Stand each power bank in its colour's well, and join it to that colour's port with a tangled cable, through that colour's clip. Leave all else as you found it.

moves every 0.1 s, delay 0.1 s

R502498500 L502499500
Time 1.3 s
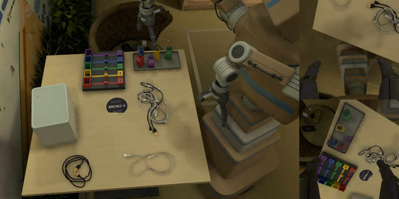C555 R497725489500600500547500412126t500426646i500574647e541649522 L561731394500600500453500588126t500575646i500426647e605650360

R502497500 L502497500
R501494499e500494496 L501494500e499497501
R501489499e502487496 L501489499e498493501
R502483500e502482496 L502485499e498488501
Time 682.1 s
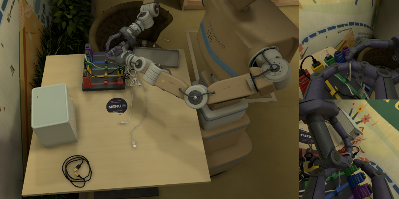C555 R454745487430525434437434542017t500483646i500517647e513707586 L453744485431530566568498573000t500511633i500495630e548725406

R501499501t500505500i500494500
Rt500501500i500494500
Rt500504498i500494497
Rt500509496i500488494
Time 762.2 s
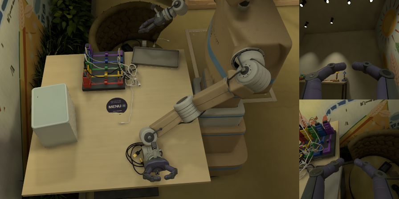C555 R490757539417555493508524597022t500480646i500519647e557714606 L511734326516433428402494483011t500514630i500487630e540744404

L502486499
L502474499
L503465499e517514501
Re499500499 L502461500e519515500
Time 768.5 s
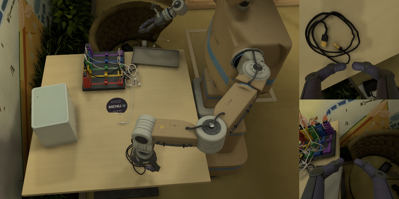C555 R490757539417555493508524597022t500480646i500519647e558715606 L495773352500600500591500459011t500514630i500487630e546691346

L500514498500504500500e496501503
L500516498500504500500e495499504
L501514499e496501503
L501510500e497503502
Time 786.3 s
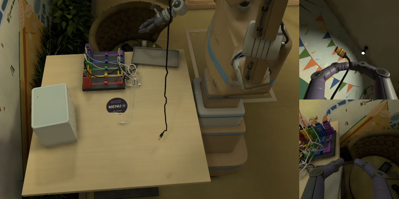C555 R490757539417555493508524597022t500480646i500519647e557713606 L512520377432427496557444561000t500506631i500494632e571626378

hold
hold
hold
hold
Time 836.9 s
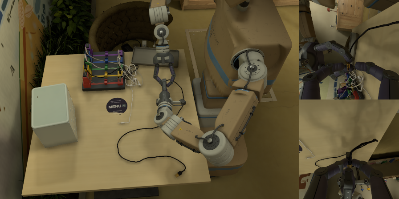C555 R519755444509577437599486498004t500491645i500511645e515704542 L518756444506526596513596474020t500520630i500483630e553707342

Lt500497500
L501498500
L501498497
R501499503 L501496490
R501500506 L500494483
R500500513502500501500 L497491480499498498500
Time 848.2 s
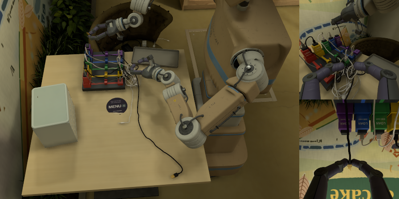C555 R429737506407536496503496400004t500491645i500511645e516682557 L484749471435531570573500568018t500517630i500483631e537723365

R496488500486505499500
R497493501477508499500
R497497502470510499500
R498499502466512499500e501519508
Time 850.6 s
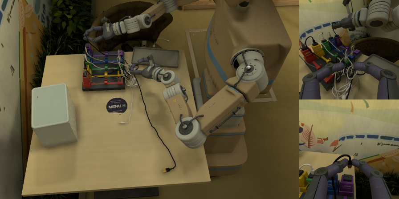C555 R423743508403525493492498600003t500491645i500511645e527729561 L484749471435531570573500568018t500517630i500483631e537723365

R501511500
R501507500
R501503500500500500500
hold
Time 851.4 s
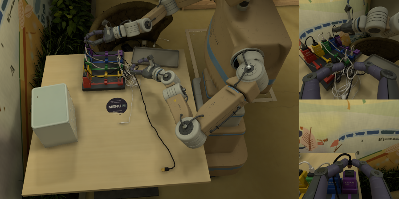C555 R423747508403524493494504600003t500491645i500512645e528732559 L484749471435531570573500568018t500517630i500483631e537723365

R501502500501501498500
R502502500502502496500
R502503499502502495500
R501502499502502496500
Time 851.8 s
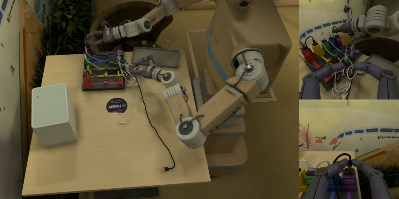C555 R423749508404529496496502600003t500491645i500512645e528732558 L484749471435531570573500568018t500517630i500483631e537723365

R501502500502502497500
hold
R501499500
hold
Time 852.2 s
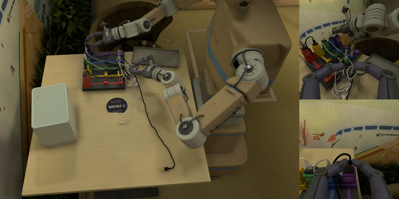C555 R423750508405532498498500600003t500491645i500512645e527731556 L484749471435531570573500568018t500517630i500483631e537723365

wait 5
R501499500
hold
R501500500
R501501501
hold
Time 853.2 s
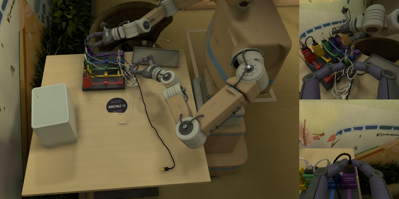C555 R423751508405532498498500600003t500491645i500512645e527731556 L484749471435531570573500568018t500517630i500483631e537723365

R501501501
R501501500
R501501500
R501502500
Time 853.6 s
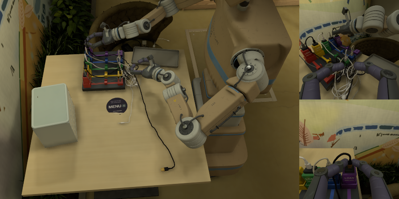C555 R423751508405532498498501600003t500491644i500512645e527732556 L484749471435531570573500568018t500517630i500483631e537723365

hold
R502502500
hold
hold
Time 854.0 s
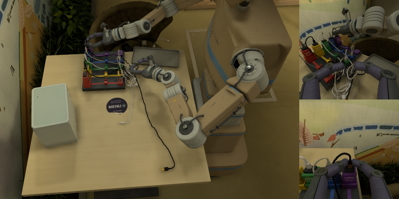C555 R423752508405532498498501600003t500491644i500512645e527732555 L484749471435531570573500568018t500517630i500483631e537723365

R501499500
hold
hold
hold
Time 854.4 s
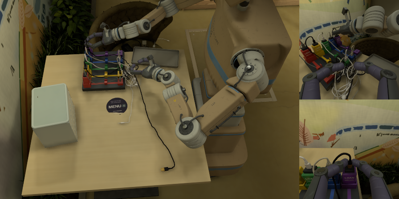C555 R422751508405532498498500600003t500491644i500512645e527732555 L484749471435531570573500568018t500517630i500483631e537723365

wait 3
R501500501
R501501501
R502503500
R502504500
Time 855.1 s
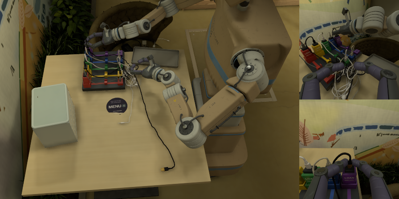C555 R422752508405532498498501600003t500491644i500512645e527732556 L484749471435531570573500568018t500517630i500483631e537723365

R501505500
R501505500
R502506501
hold
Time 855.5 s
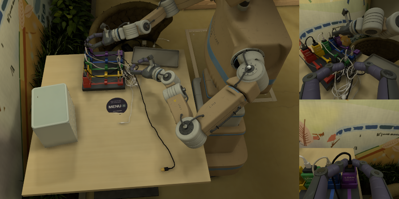C555 R422752508405532498498501600003t500492644i500512645e528732555 L484749471435531570573500568018t500517630i500483631e537723365

hold
hold
Rt500523487i500465479
R502501500t500504498i500493498
R502500500t500498500i500501500
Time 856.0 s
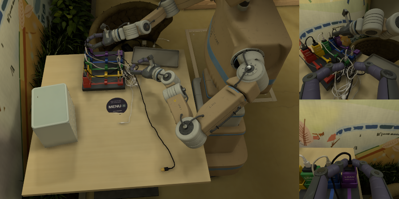C555 R422753508405532498498501600004t500491645i500512646e528732555 L484749471435531570573500568018t500517630i500483631e537723365

R502498501t500498500i500502500
R504497501
R507497501
R511496501
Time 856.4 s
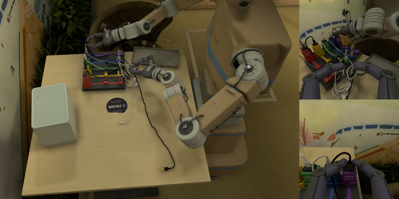C555 R423753508405532498498500600010t500488645i500515646e528732556 L484749471435531570573500568018t500517630i500483631e537723365

R514494501i500499499
R518490501
R523487501t500498500
R527485502500500498500t500497501i500501501e503498514
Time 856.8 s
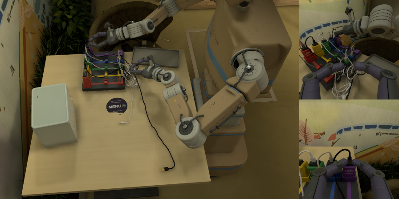C555 R429750508405532498498500600009t500488645i500514646e529733559 L484749471435531570573500568018t500517630i500483631e537723365

R531482502500500495500t500497501e503498514
R534481503501500490500t500498501
R536480504501500487500
R534480504501500487500t500499500
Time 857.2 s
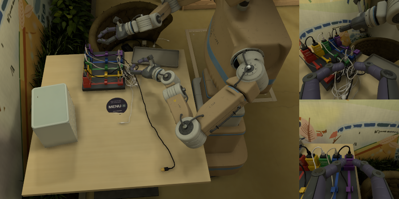C555 R442744509408540498498500600013t500486646i500515646e532734565 L484749471435531570573500568018t500517630i500483631e538723365

R530483505501501487500
R523488505501501489500
R515493503500500492500
R508496502
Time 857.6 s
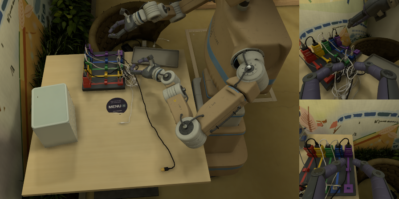C555 R455738510417556498498500600014t500485646i500515647e537743556 L484749471435531570573500568018t500517630i500483631e537723365

hold
R501498501501501500500
hold
hold
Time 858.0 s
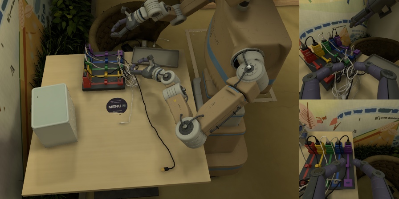C555 R457737511419559498498500600014t500485646i500515647e538744554 L484749471435531570573500568018t500517630i500483631e537723365

L503499492496502501500i500501500
L506499482491504502500t500495497i500509496
L509499468484507503500t500497500i500503500
L512499457478511505500t500493496i500512494
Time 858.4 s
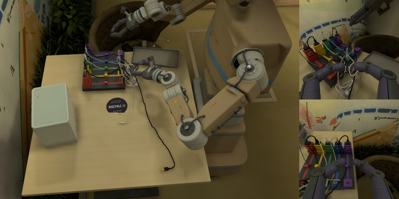C555 R457737511419559499498500600014t500485646i500515647e537744554 L485749467437534569575505566015t500516630i500485630e538720361

L514499449474513505500t500502501i500499501e516455468
L516499445472513505500t500501501i500497502e519455472
L516499444471513506500e522462477
L515500445471514505500e522469482
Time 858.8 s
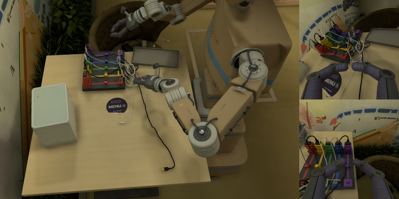C555 R457737511419559499498500600014t500485646i500515647e537744554 L490749446444553564583533545008t500514629i500489629e546702347

L515500446472515505500e524475483
L516501446472516504500
L517503446474519503500
L517505449476521502500
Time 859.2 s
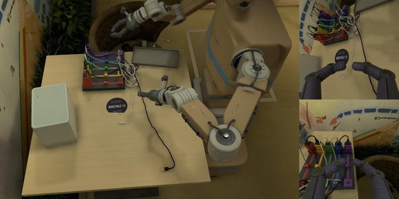C555 R457737511419559499498500600014t500485646i500515647e537744554 L497751421451572549585553507011t500514630i500486631e557691338

L518507450478523500500
L518508451479525498500
L518509452479525498500
L518509452479525498500
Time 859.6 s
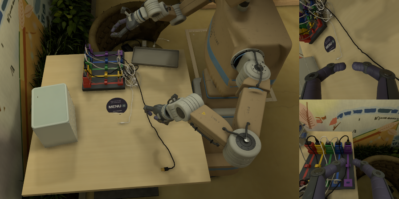C555 R457737511419559499498500600014t500485646i500515647e537744554 L504754398464585538578550462012t500514630i500486631e568689334

L518509452480525498500
L518509451480526498500
L518510454481526496500
L517512459483524493500e494495502
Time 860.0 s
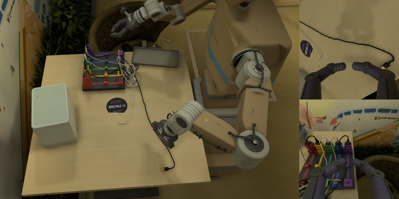C555 R457737511419559499498500600014t500485646i500515647e537744554 L510759379476594525560535428012t500514630i500486631e572689333

L515515466487523489500e484490505
L513516471491522485500e473487510
L511516477494520482500e465488512
L510515482495517482500e462490515
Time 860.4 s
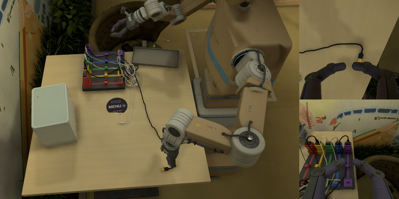C555 R457737511419559499498500600014t500485646i500515647e537744554 L517765361494599511531512406012t500514630i500486631e567686334

L508511487496512486500e468492515
L506507491498508491500e477493513
L504502496499504496500e488498507
L501499500
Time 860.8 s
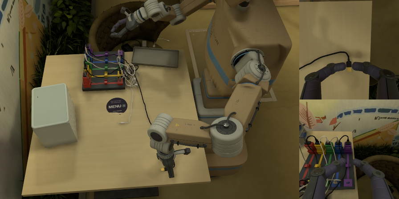C555 R457737511419559499498500600014t500485646i500515647e537744554 L522772353520598503510501400012t500514630i500486631e555682340

hold
hold
L502503503500499500500t500499500i500501500
L503508504500498500500t500497499i500504498
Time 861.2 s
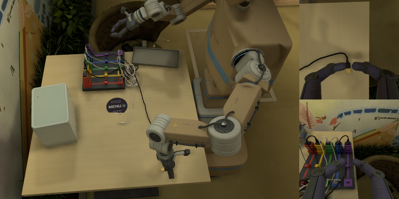C555 R457737511419559499498500600014t500485646i500515647e537744554 L522772352521598502509500400012t500514630i500486631e554682341

L503513504499497500500t500499500i500501500
L503515504499496500500
L502513504
L502510502
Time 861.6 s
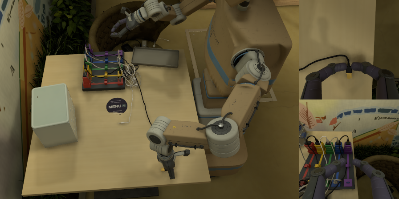C555 R457737511419559499498500600014t500485646i500515647e537744554 L523778354521598502513500401008t500513629i500488630e553685341

L501507501
L501504501
hold
hold
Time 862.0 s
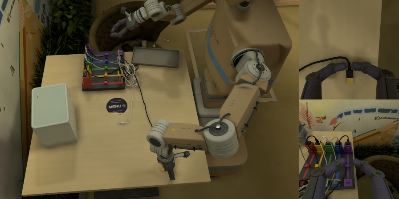C555 R457737511419559499498500600014t500485646i500515647e537744554 L523782354521598502514500401009t500513630i500487630e553687341

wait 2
L501499501
L501500501
L501501500
L501498501i500500501
Lt500501501
hold
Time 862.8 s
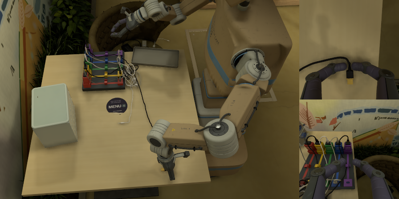C555 R457737511419559499498500600014t500485646i500515647e537744554 L523782354521598502514500401009t500513630i500487630e553687341

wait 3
Lt500495500i500505500
hold
Li500505500
Lt500496500i500505500
Lt500494496i500512493
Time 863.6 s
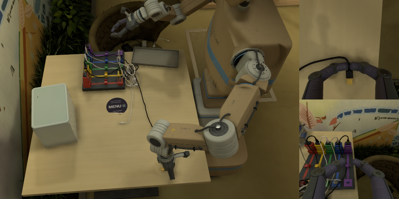C555 R457737511419559499498500600014t500485646i500515647e537744554 L523782354521598502514500401001t500509630i500491631e553687341

L501499500t500485488i500524481
Lt500478481i500533468
Lt500479482i500532470
Lt500482486i500528477
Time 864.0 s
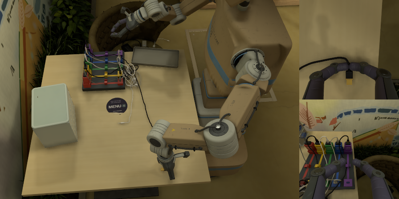C555 R457737511419559499498500600014t500485646i500515647e537744554 L523782354521598503514500401000t500508629i500493630e553687341

Lt500485489i500524482
Lt500488492i500520487
Lt500489493i500518488
hold
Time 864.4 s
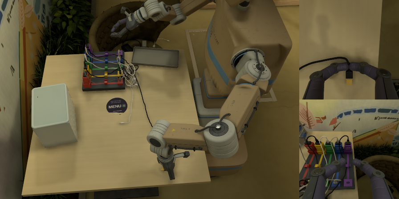C555 R457737511419559499498500600014t500485646i500515647e537744554 L523782354521598503514500401000t500508629i500493630e553687341

hold
L502495502
L503490503
L504482504500499500500t500490493i500517489
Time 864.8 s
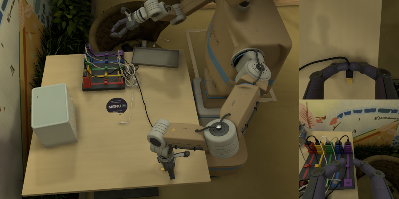C555 R457737511419559499498500600014t500485646i500515647e537744554 L523782354521598503514500401000t500508630i500493631e553687341

L505477506t500492495i500513492
L505475511500498500500t500495497i500509495e503485500
L506475517500497500500t500497498i500506497e501483502
L507478527501494499500e499484503
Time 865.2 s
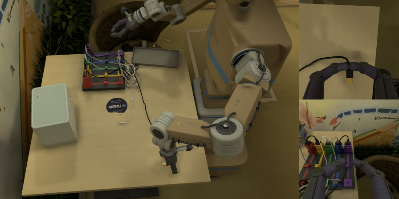C555 R457737511419559499498500600014t500485646i500515647e537744554 L525772358520598503516500401000t500508630i500493631e556683340

L508482535501491498500e494489505
L509485542500489498500e491492506
L509487545501488498500e489493508
L507490546501488498500
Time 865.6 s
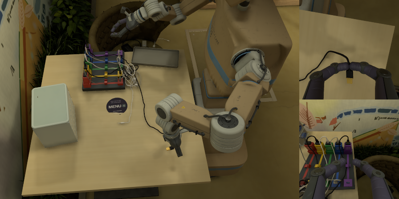C555 R457737511419559499498500600014t500485646i500515647e537744554 L528765373521598506530499404000t500508630i500493631e555677341

L506492548501487499500
L505496549501485499500
L503501548502483499500
L502504549502482500500
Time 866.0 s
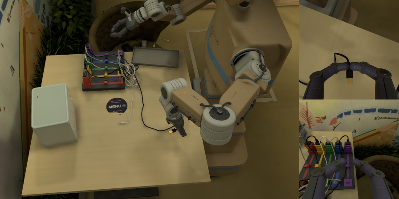C555 R457737511419559499498500600014t500485646i500515647e537744554 L531763394521597511549499413000t500508630i500493631e548675346

L502504548501482500500e476503521
L502505549501482500500e474505524
L500506549501482501500e474509526
L499508548501482501500
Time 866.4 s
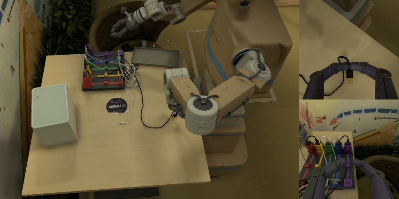C555 R457737511419559499498500600014t500485646i500515647e538743554 L532765412518597515568499426000t500508630i500493631e538677355

L497509547501481500500
L494510547501481500500
L493512545501482501500
L493512543501483501500
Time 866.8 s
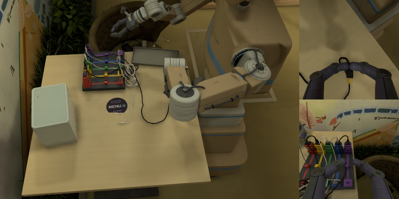C555 R457737511419559499498500600014t500485646i500515647e538743554 L531770433513597520585499448000t500508630i500493631e527682369

L493510538501484500500e486510532
L495508529500488500500
L498505518500492501500
L499502509
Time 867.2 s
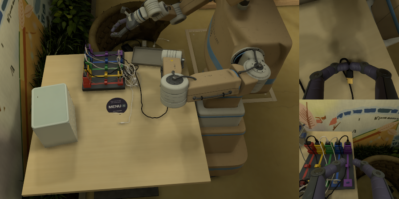C555 R457737511419559499498500600014t500485646i500515647e538743554 L528775449509597522595499468000t500508630i500493631e521686384

hold
hold
hold
hold
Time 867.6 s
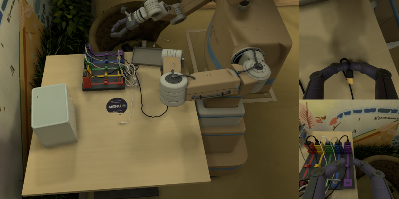C555 R457737511419559499498500600014t500485646i500515647e538743554 L527776452507597523596500472000t500508630i500493631e520687386

hold
L501499499
L501499498
hold
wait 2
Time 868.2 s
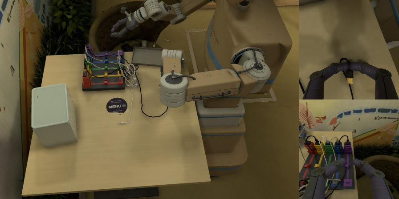C555 R457737511419559499498500600014t500485646i500515647e538743554 L527776451507597523596500472000t500508630i500493631e520687386

Re497506495 L496499506501501500500e499512501
L491499512502502500500
L486500517502503500500
L482500523503504501500
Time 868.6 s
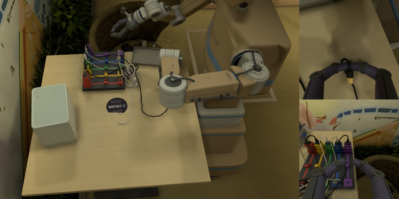C555 R457737511419559498498500600014t500485646i500515647e537745553 L524776455508597525595500470000t500508630i500493631e520691386

L481502526503505500500
L480502525503506501500
L483502523503505501500
L490504519503504501500
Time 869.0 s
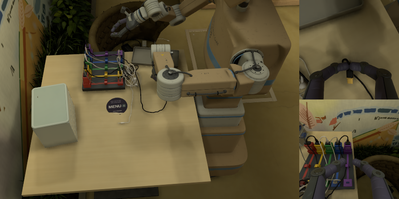C555 R457737511419559499498500600014t500485646i500515647e537745553 L516777466510596528593502462000t500508630i500493631e518692395

L499506513501504501500
L506507505500504501500
L509505497499502501500
L511503492497501500500
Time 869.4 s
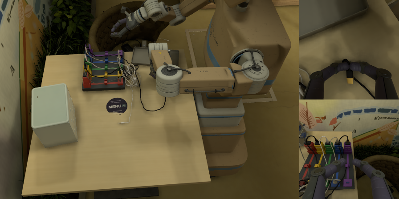C555 R457737511419559499498500600014t500485646i500515647e537745553 L516780470511595528590503457000t500508630i500493631e518694401

L511502490496501500500
L510501489497501501500
L508500491498500501500t500496498i500507496
L506500493498500500500t500495497i500508495
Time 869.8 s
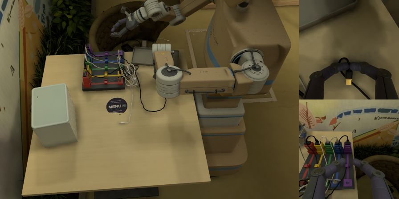C555 R457737511419559499498500600014t500485646i500515647e537745553 L520781466510597524590502456000t500508630i500493631e518694400

hold
Lt500494496i500509494
Li500510494
Lt500493496i500511493
